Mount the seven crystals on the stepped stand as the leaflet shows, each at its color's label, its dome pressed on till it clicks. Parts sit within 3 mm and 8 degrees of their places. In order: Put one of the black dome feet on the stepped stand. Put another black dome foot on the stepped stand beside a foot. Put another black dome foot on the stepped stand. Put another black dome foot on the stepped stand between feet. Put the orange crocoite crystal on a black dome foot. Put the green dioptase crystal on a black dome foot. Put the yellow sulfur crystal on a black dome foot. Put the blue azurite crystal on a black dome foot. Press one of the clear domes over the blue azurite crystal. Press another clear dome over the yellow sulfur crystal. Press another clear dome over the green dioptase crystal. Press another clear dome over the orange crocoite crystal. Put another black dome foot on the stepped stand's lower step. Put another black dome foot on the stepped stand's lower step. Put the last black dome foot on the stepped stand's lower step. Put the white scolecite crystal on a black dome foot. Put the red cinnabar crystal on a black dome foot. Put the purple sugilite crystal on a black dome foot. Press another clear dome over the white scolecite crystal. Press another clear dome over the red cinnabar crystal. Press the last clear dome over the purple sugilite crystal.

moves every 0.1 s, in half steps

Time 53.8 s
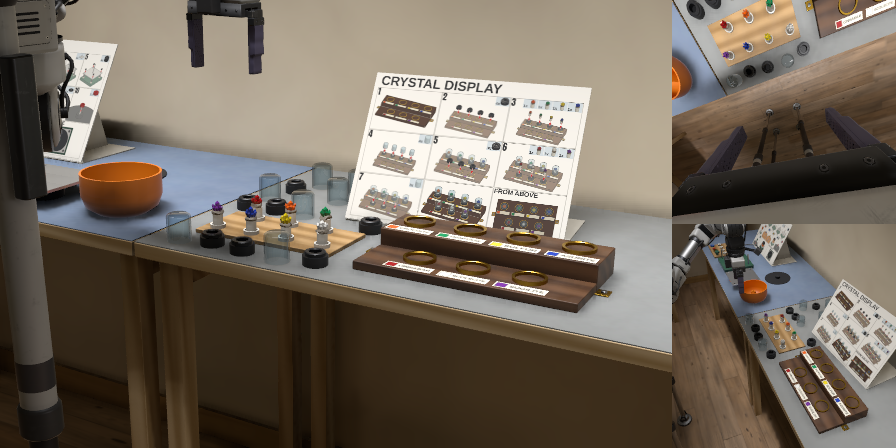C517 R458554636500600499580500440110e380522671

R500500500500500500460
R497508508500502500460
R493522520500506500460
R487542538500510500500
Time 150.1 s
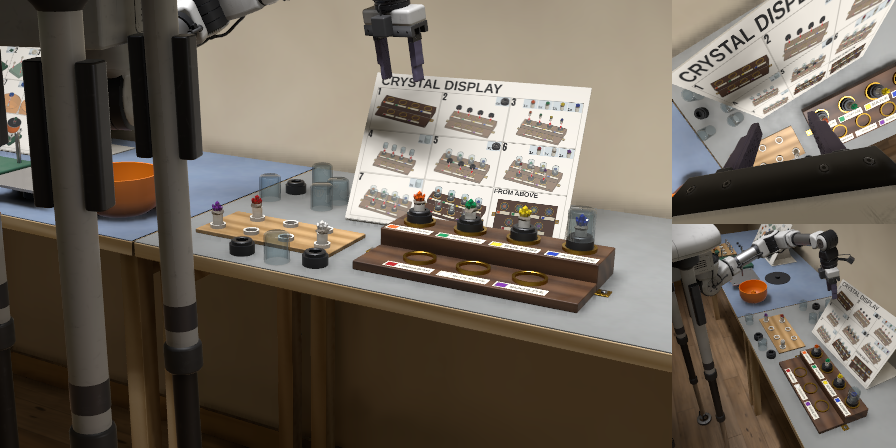C517 R530567702515598509572495431064e438538715

R438498596496492505500e432484511
R440500597496492505500e437484508
R443498600498492503500e445494506
R444500601496492505500
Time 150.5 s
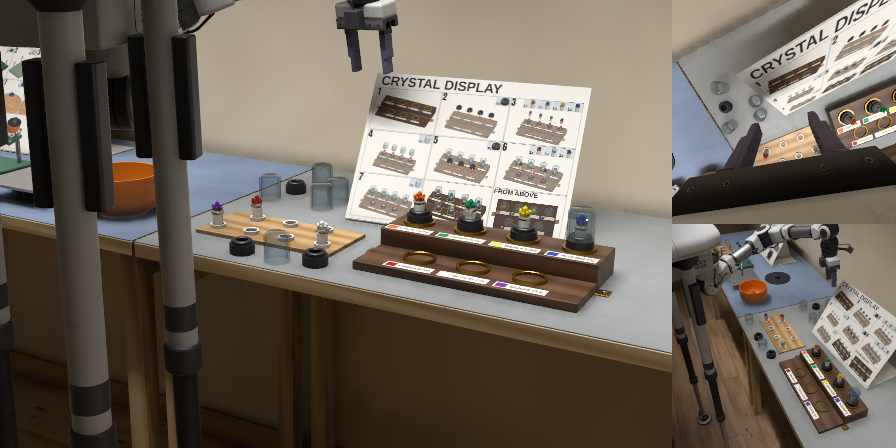C517 R519567719512599507576495435064e424536717

R446502602496492505500
R449510602496494505500
R450520600499494504500
R451534596499492504500
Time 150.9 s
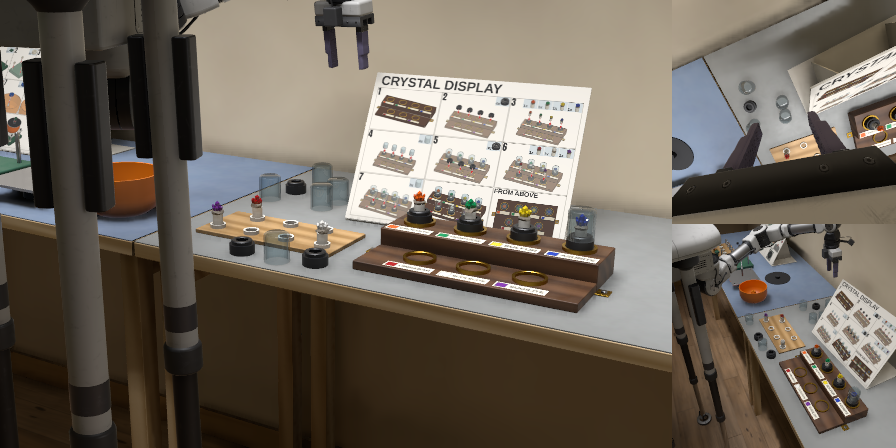C517 R507568741509599505579496438064e418538718

R454550591498492503500
R459566582498492503500
R466582569496492505500
R474592555498492506500
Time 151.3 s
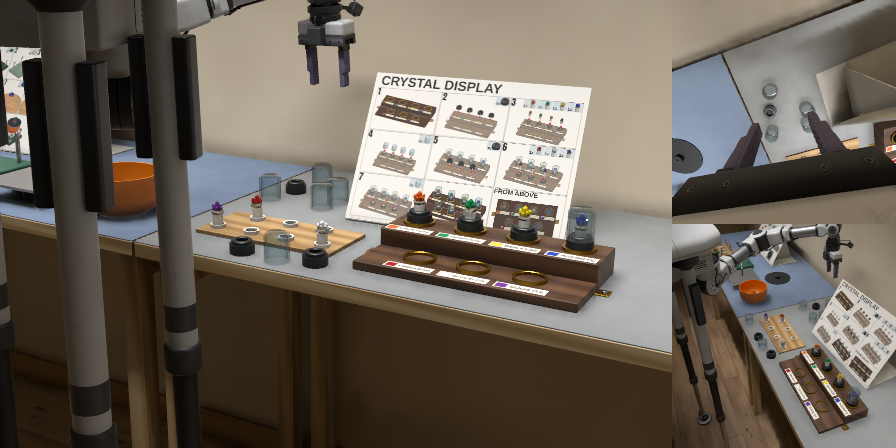C517 R498580759506600503582497443064e415545720

R480602543499494504500
R484604531498494503500
R487604520496492505500
R493594512498492503500
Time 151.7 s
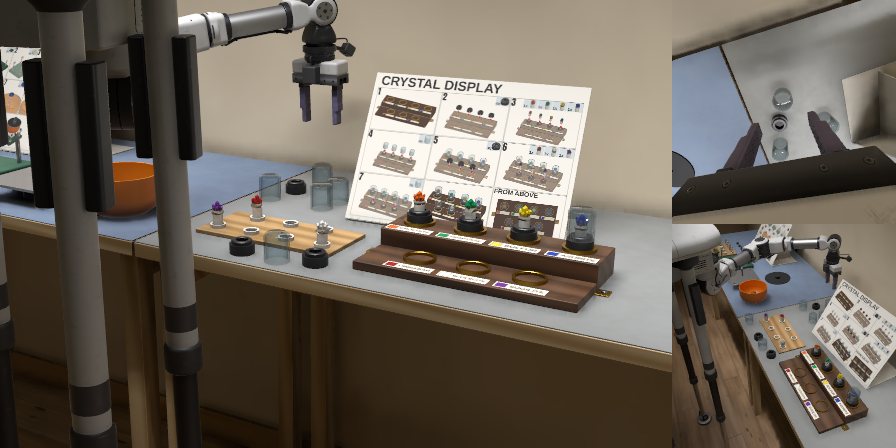C517 R494601767503600501585498447064e415555722

R497580508499494504500
R498560503
R500540500
R500524500
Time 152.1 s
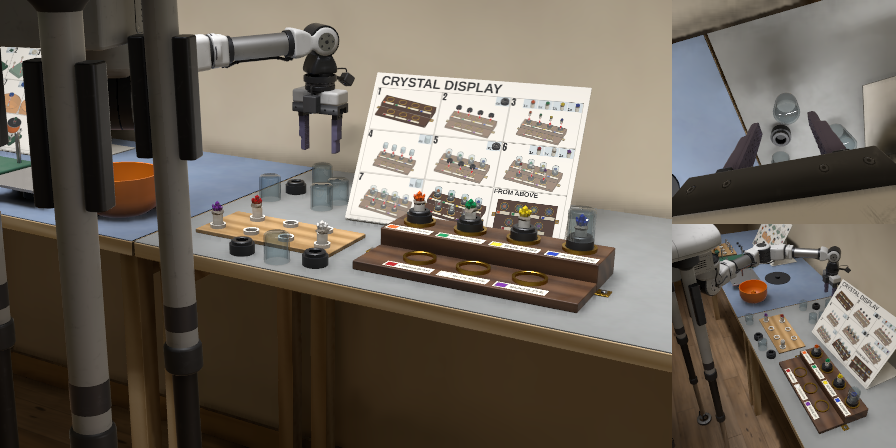C517 R493617768500600500587500450064e416561722

R500512500
R501506498
hold
hold
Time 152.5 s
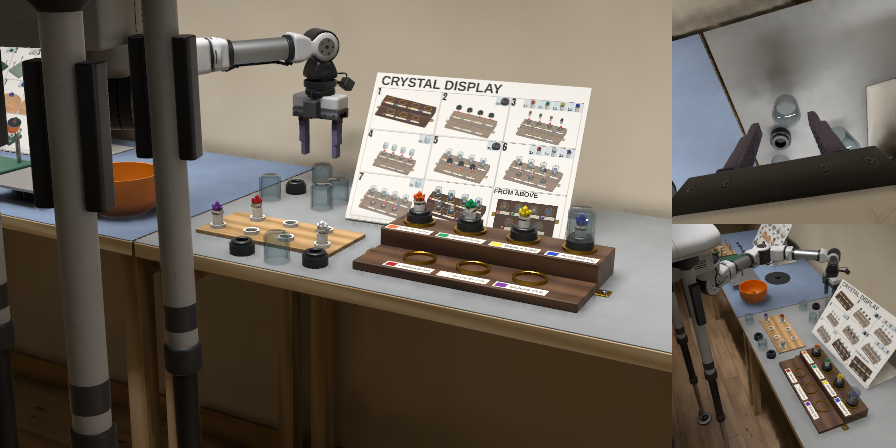C517 R493620768500600500587500450064e416562722

R500500500
hold
R501512498
R502532497
R504546495
R502546497
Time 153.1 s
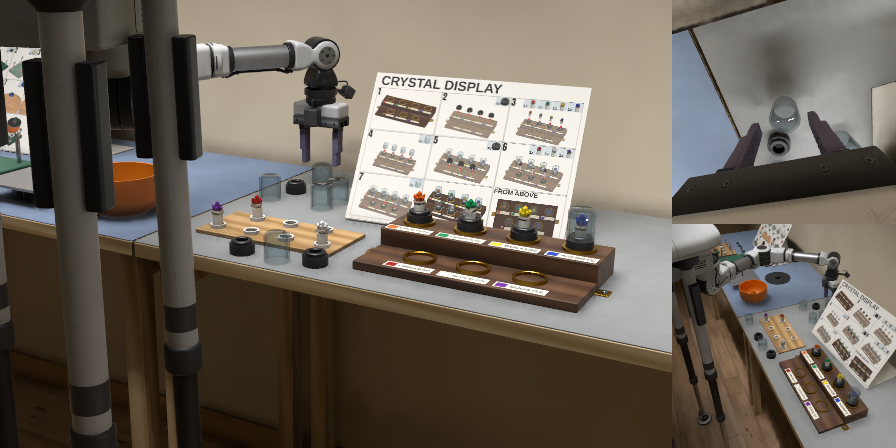C517 R493625767500600500587500450064e416565722

R500538500
R500526500
R500512500
R500504500
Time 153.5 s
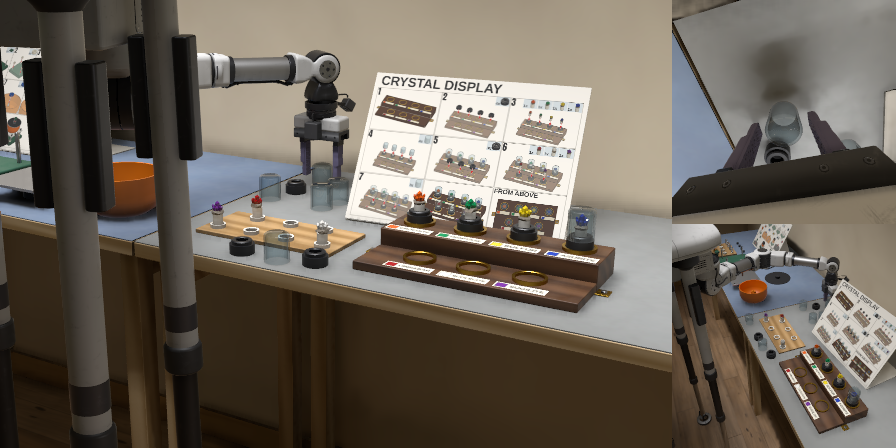C517 R494631767500600500587500450064e416568722

hold
hold
R500500500500500500472
hold
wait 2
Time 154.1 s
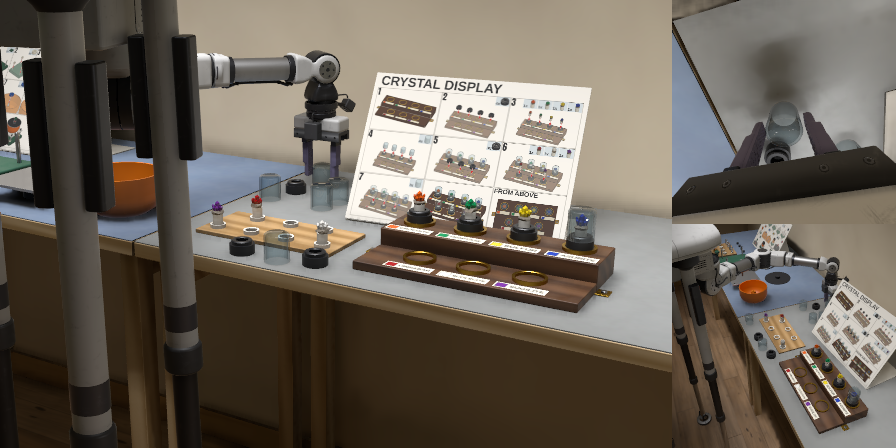C517 R493631767500600500587500450046e416568722

hold
hold
R500498500
R500482500500500500491
R501460498
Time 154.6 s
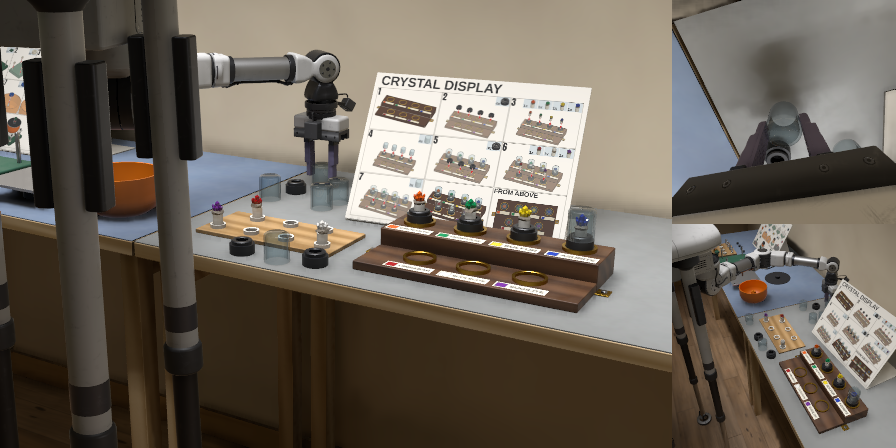C517 R493630767500600500587500450043e416567722

R501432496
R500412490e493462500
R500402477e488460499
R502402461
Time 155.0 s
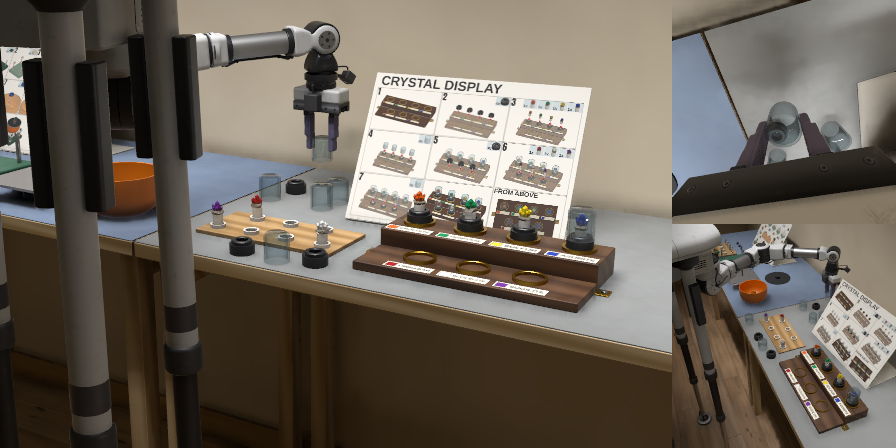C517 R494616766500600501587500450043e414560722

R503410440
R503428422
R505450406
R505470396
